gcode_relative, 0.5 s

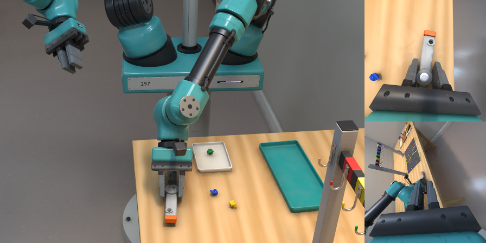R 581 -344 275, 85 22 -48, -13 -79 -60, 12. L 772 -117 30, 64 -6 -76, -9 -100 0, 32. Camera 1777 -190 868, -84 8 -54, 8 100 2

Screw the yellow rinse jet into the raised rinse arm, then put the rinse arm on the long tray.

T1 G91 G1 X50.6 Y42.2 Z-34.0 A-20.0 B-0.7 C17.2 S11.8
T2 G91 G1 X5.2 Y50.1 Z60.8 A-0.4 B0.4 C0.1 S0.0
